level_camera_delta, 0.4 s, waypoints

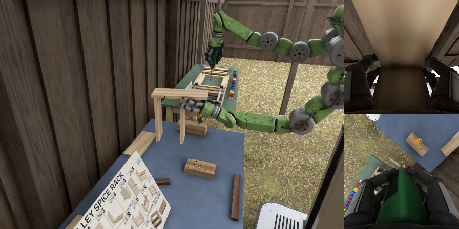R 270 331 1484, -6 100 1, -91 -5 -40, 18, tips 20 -16 145, 18 18 145, -18 18 145, -18 -18 145. L 75 422 1070, -92 -37 15, -16 0 -99, 92, tips 19 55 146, 18 -54 146, -18 -54 146, -18 54 147. Base. Camera 790, 1 43 90, 100 -3 0

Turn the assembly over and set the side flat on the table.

R500499500500500500485t499529484i500459475m500458474r500541475 L501497500500500501485t500452490i500567477m500568477r500431478 B512489500
